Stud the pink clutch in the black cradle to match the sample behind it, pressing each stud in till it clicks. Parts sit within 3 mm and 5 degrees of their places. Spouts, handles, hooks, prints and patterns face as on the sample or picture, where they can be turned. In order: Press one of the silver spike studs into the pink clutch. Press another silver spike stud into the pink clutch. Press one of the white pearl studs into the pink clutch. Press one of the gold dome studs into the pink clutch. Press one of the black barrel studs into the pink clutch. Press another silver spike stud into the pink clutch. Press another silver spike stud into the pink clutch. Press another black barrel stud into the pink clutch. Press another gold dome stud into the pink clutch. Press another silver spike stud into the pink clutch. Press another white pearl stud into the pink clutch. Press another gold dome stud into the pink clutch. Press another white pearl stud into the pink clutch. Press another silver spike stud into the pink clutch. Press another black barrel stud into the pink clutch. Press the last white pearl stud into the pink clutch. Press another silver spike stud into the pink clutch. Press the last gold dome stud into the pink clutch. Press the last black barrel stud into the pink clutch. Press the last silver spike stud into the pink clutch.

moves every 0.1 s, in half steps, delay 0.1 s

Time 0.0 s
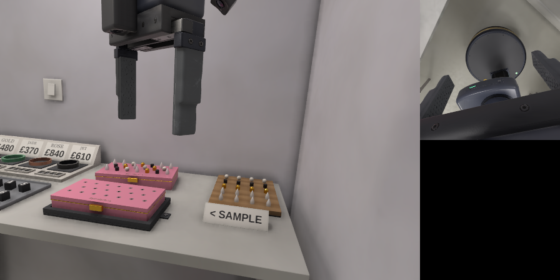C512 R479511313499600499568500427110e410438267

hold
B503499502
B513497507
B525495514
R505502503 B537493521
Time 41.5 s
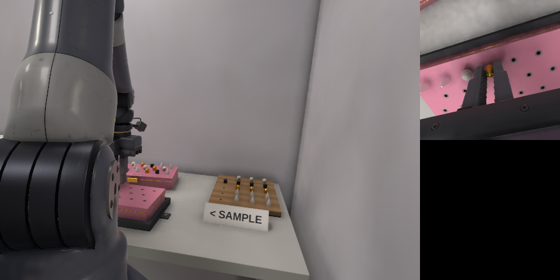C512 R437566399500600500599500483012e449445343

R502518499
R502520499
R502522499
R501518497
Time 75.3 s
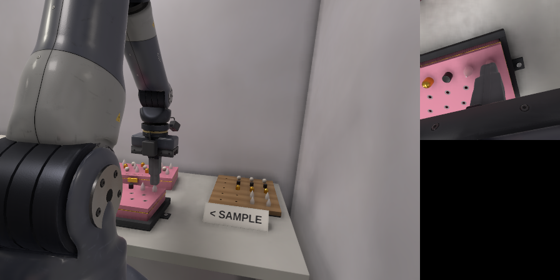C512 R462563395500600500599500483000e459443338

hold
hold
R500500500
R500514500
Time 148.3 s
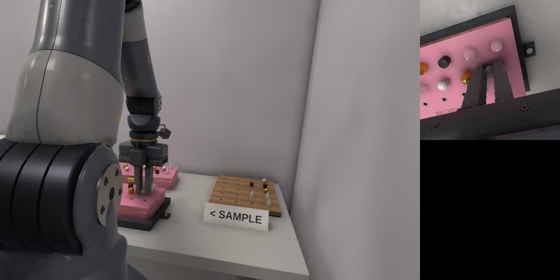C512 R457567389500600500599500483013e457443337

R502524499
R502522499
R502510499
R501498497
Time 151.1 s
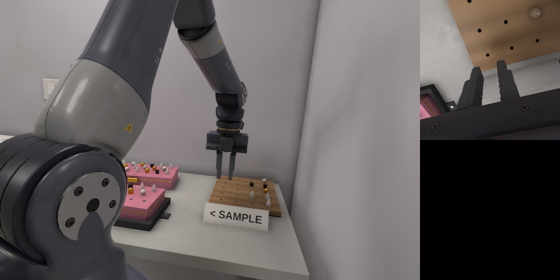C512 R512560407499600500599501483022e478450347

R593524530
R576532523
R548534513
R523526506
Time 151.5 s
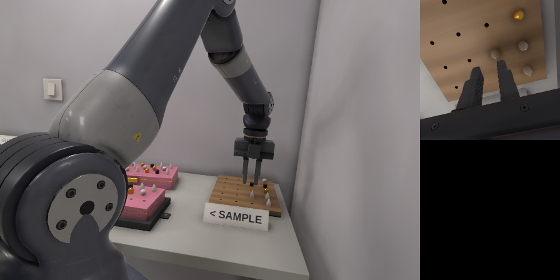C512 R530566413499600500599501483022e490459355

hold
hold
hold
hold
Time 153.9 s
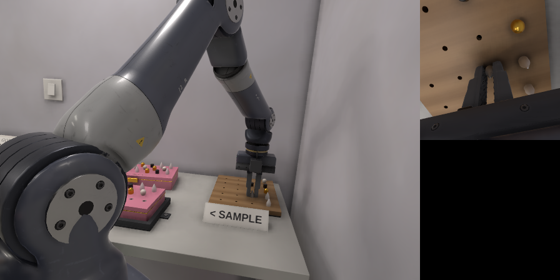C512 R531575414500600500599500483011e494464360

hold
R499488498
R499468498
R494442497
R484418495
R459422488
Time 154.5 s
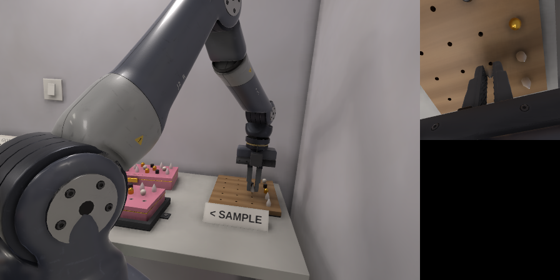C512 R531569414500600500599500483011e492461357

R427450482
R403478479
R396492479
R396498479
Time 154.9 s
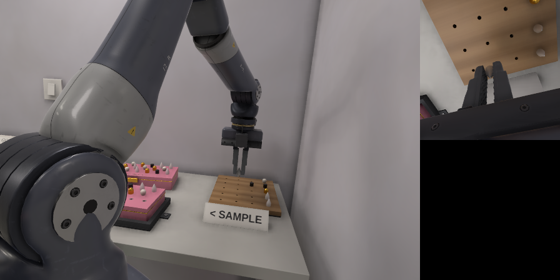C512 R517557411500600500599500483011e482452350

R395498477
R395498477
R397498478
R396500479
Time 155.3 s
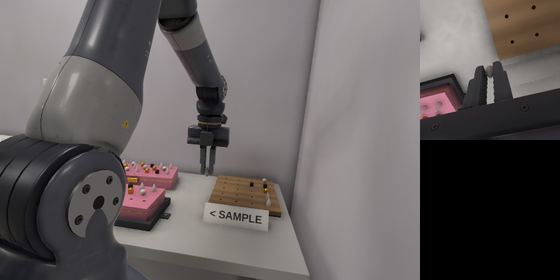C512 R494557406501600500599499483011e470446344

R396500479
R395498477
R395498477
R396498479
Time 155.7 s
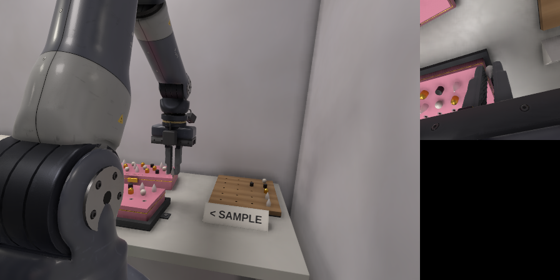C512 R470557401501600500599499483011e461443338

R396500479
R396498479
R396498479
R395498477
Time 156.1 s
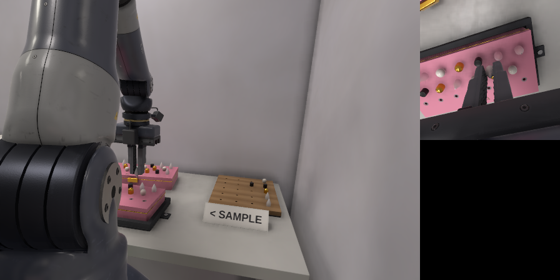C512 R447557397501600500599499483011e454442334

R395500477
R396500479
R397500480499500503500
R412506484
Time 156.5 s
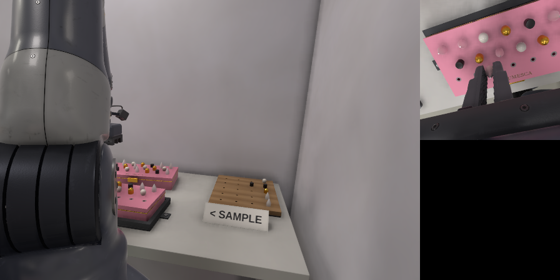C512 R424557391501600500599499483011e447442333

R439514487
R467516493
R487514498
R497508499501500502500
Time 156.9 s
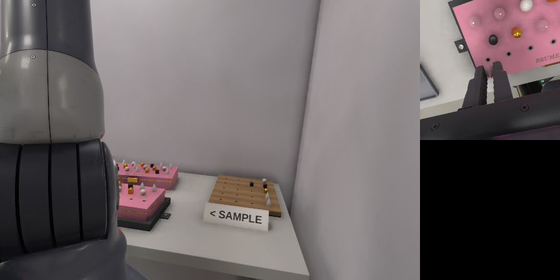C512 R410559389501600500599499483011e441443335

R502504499
hold
hold
hold
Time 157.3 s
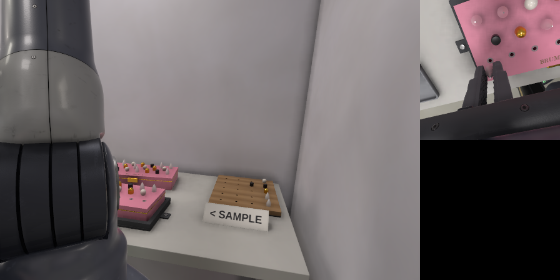C512 R410561389500600500599500483011e440444336

hold
hold
R503500501
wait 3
R502508499
R502520499
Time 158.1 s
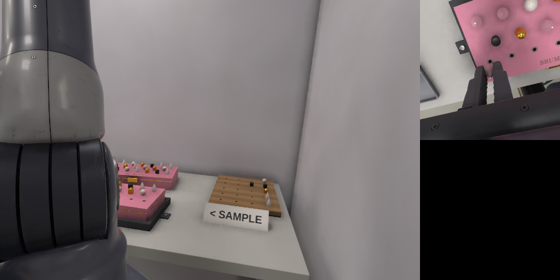C512 R410561389500600500599500483011e440444336

R502524499
R502520499
R502518499
R502518499
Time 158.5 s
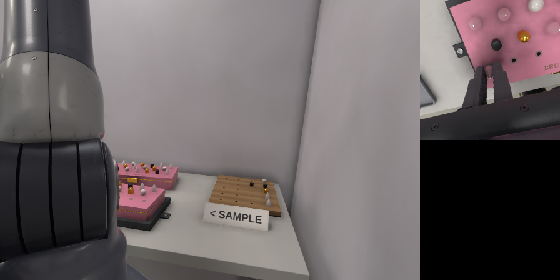C512 R410565389500600500599500483011e439445339

R502518499
R502522499
R502522499
hold
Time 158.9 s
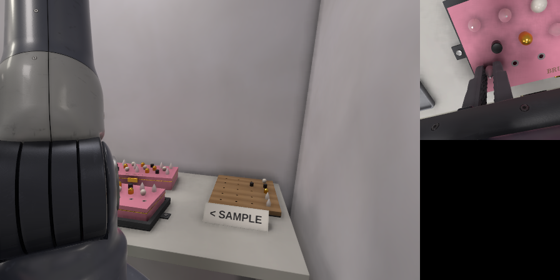C512 R410567389500600500599500483011e438446340

R501508497
R501498497
R501496497
R502494499
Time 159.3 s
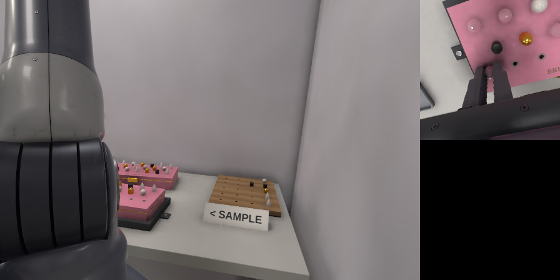C512 R410567389500600500599500483011e438446340

hold
hold
hold
R502496499500500500510
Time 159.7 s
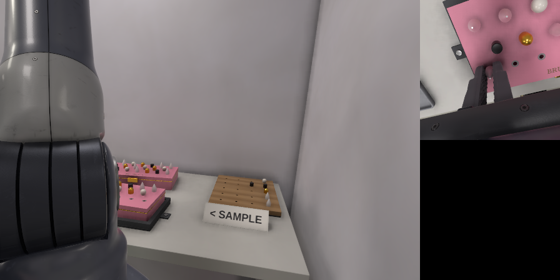C512 R410567389500600500599500483011e438446340

hold
hold
hold
R501490497
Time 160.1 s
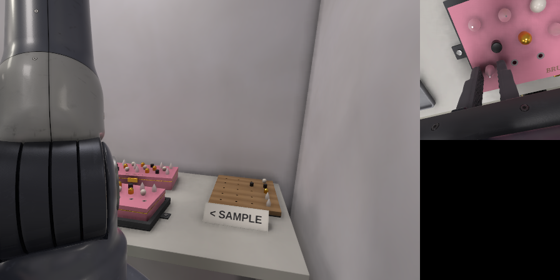C512 R410567389500600500599500483021e438446340

R501472497
R515456503
R539450513
R564462522
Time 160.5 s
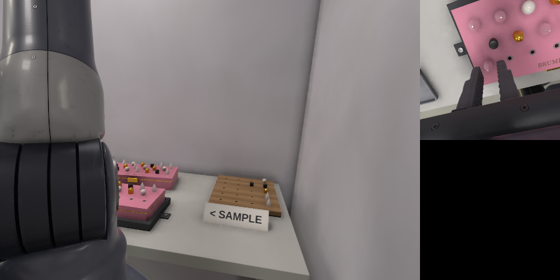C512 R412560390500600500599500483021e441444336

R586484529
R598500534
R600504535
R598504536
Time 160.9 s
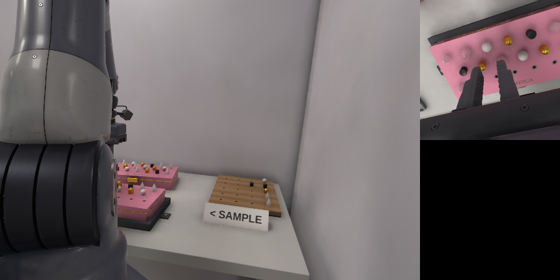C512 R431557397499600500599501483021e448443335

R598504536
R600504535
R600504535
R598504534501500497500
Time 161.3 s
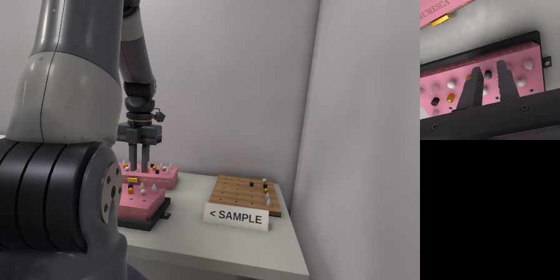C512 R452558405499600500599501483021e455444340

R598504534
R599504533
R599502533
R598502534
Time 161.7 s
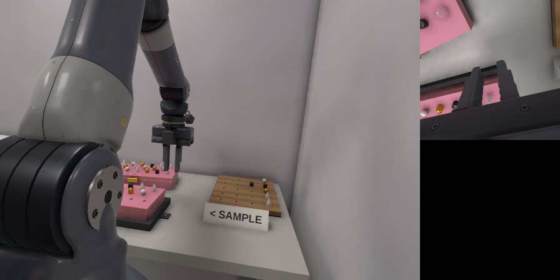C512 R473559413499600500599501483021e462447347

R598504534
R598504534
R597504532
R598504534
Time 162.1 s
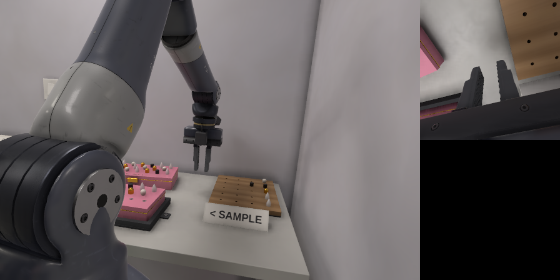C512 R495560421499600500599501483021e472452354

R598502534
R597502532
R597504532
R595510533
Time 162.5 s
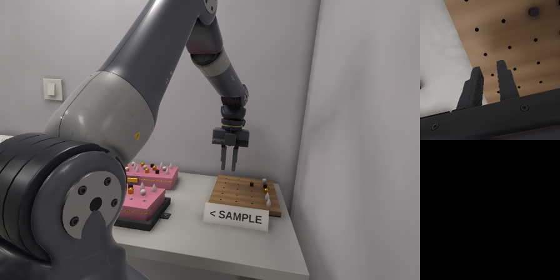C512 R516561429499600500599501483021e483460361

R589520532
R571528523
R546534514
R522526507
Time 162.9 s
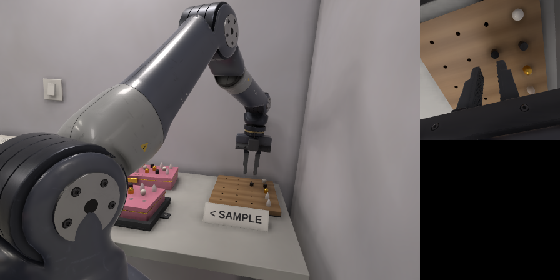C512 R534566436499600500599501483021e494472369

R508510502
hold
hold
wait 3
R496498497
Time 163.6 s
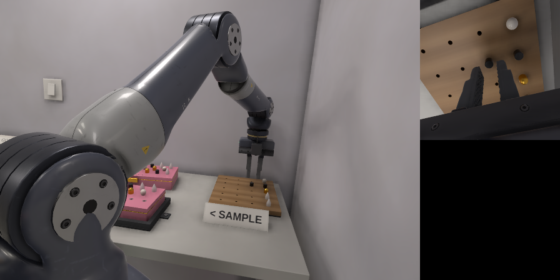C512 R536568436500600500599500483021e496476370

hold
hold
hold
R499514498
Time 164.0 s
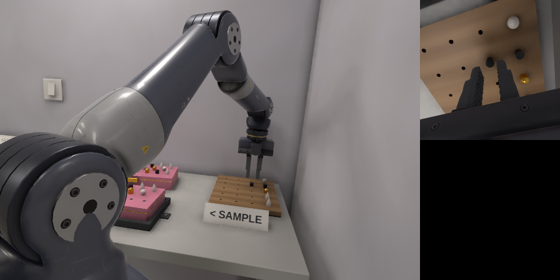C512 R535568436500600500599500483021e496475370

R499530498
R499532498
R501524497
R501512497
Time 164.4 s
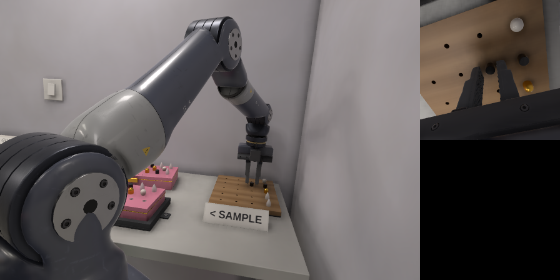C512 R535574436500600500599500483021e496477371

hold
hold
R499498498500500500479
hold
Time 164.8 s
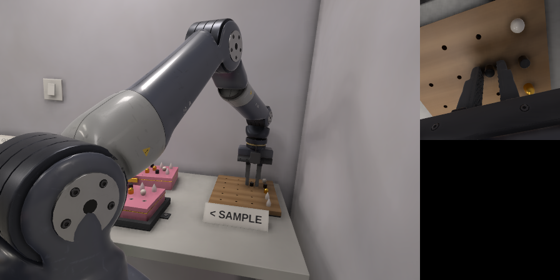C512 R535575436500600500599500483021e497478372

hold
hold
R499494498
R499478498
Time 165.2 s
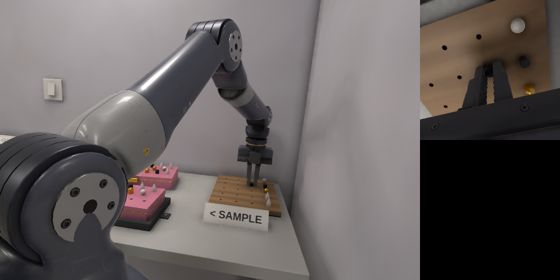C512 R535575436500600500599500483011e497478372

R498456496
R490428494
R476412488
R444434476
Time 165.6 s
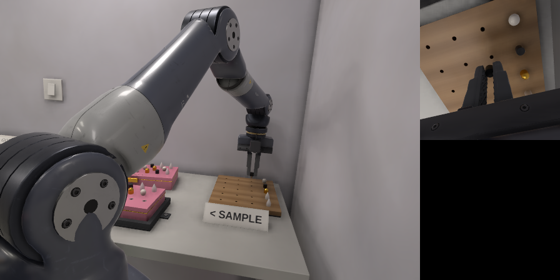C512 R534563436500600500599500483011e495474369

R415466464
R403486459
R400496458
R398498457
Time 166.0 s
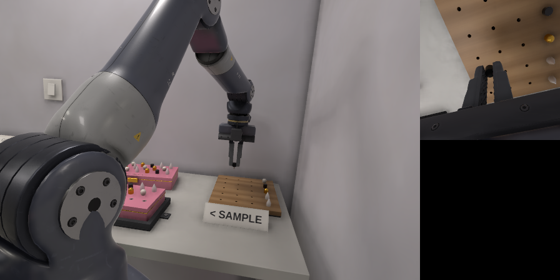C512 R515557428500600500599500483011e484461361

R400498456
R400498458
R399498459
R400498458
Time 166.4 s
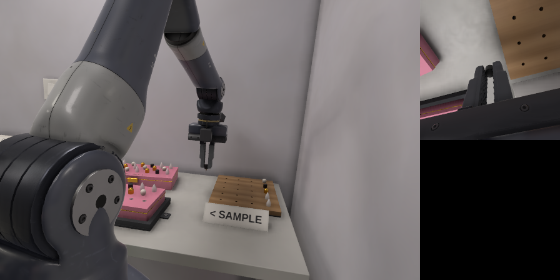C512 R493557419500600500599500483011e473452353

R400498456
R400498456
R400498458
R400498458
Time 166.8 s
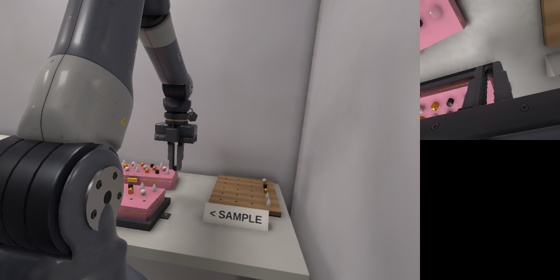C512 R471557409501600500599499483011e463446345

R400498458
R400500458
R400500458
R399498459
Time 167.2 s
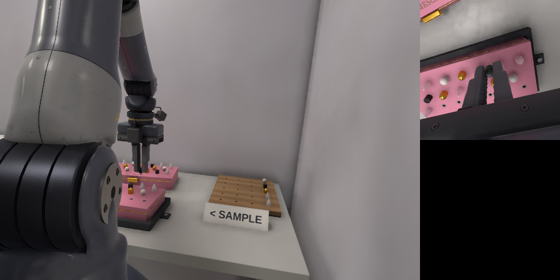C512 R449557400501600500599499483011e455443337

R399498459
R400500458
R406502460
R429510470
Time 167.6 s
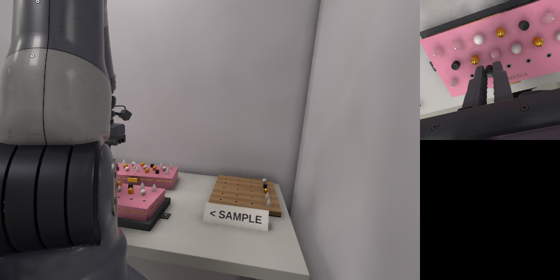C512 R427557391501600500599499483011e449442332

R453516480
R477516492
R495512498
hold
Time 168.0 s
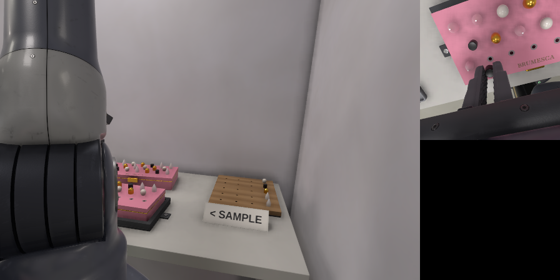C512 R418560387501600500599499483011e444442333

R502500499501500502500
hold
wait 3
R504500500
hold
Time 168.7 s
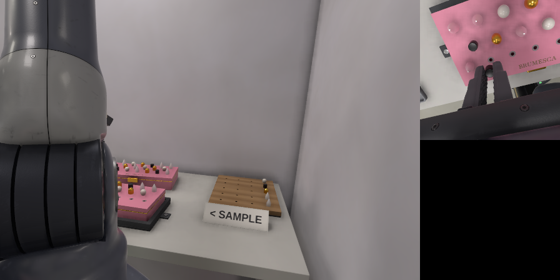C512 R418560387500600500599500483011e444442333

hold
hold
R502512499
R503522501
R503524501
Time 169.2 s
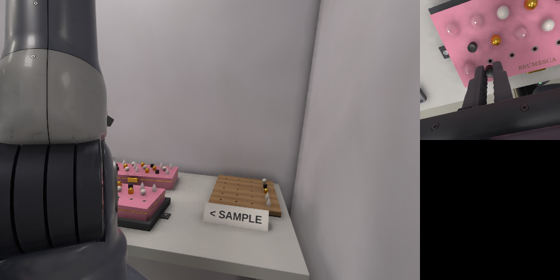C512 R418562387500600500599500483011e444443334

R502522499
R502520499
R502518499
R502518499
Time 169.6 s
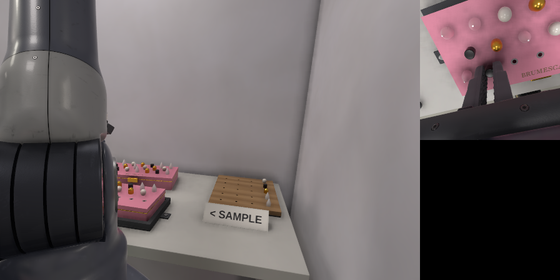C512 R418567388500600500599500483011e442444338

R502524499
hold
hold
R501508497
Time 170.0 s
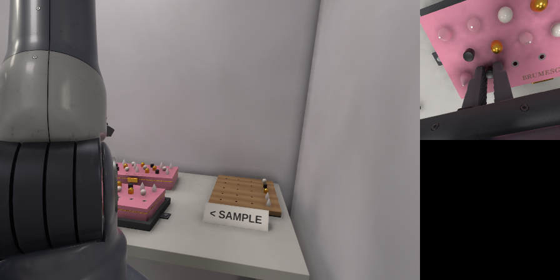C512 R418568388500600500599500483011e442445339

R501498497
R501494497
hold
R502494499
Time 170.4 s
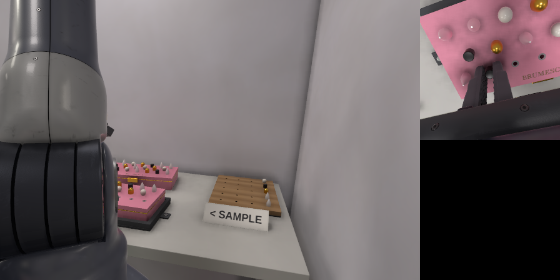C512 R418568387500600500599500483011e442444338

hold
hold
hold
R502496499500500500510
hold
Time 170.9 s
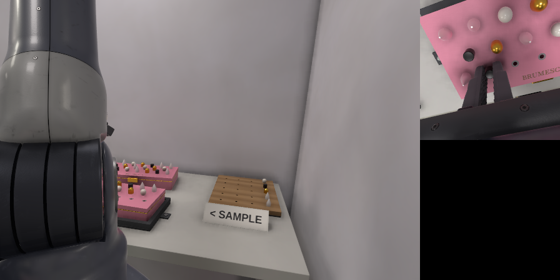C512 R418567387500600500599500483011e442444338

hold
hold
R502488499
R502468499
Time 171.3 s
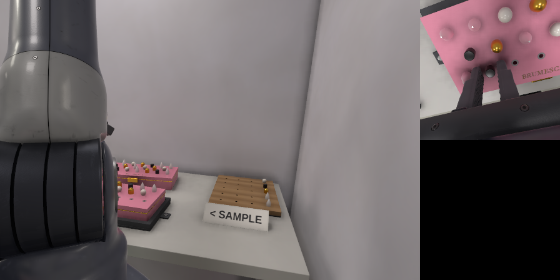C512 R418567387500600500599500483021e442444338

R516456505
R545452517
R572464529
R590486538
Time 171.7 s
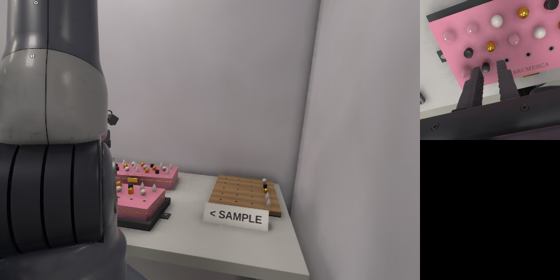C512 R423559389500600500599500483021e446442333

R600500542
R602504543
R600504542
R601504541501500497500
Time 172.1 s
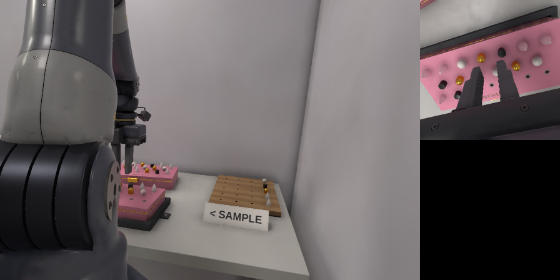C512 R443557399499600500599501483021e453442336

R602504543
R602504543
R602504543
R602504543
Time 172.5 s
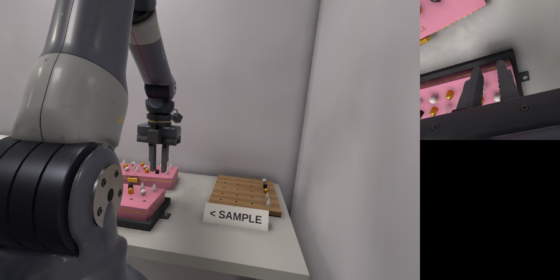C512 R465558408499600500599501483021e460445344

R601504541
R601504541
R600504542
R600504542
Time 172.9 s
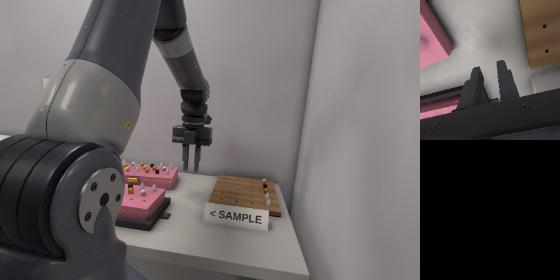C512 R487559418499600500599501483021e470451352

R600504542
R599502540
R600502542
R600502542
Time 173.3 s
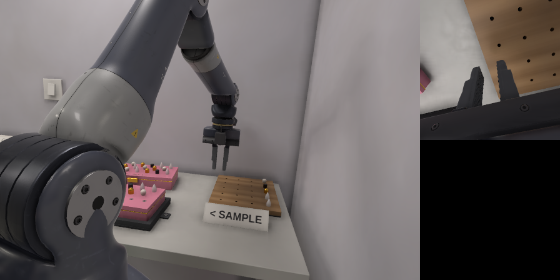C512 R509560428499600500599501483021e480459361

R599504540
R599504540
R596508540
R590518538
